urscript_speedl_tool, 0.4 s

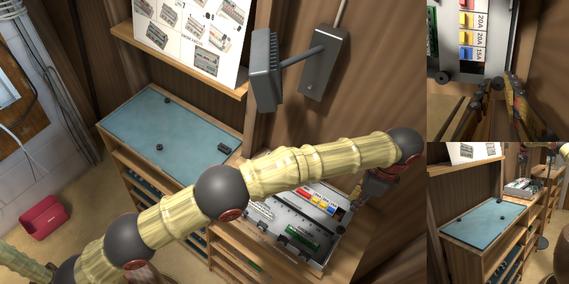R 409 814 402, 0 100 0, 50 0 87, 22. Base. Camera 919, -1 79 61, 100 1 0

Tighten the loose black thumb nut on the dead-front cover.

speedl(in_tool([0.000, 0.001, 0.000, 0.01, 0.00, 1.51]), a=5)
rq_move(222)
set_base([0.000, 0.000, 0.000])
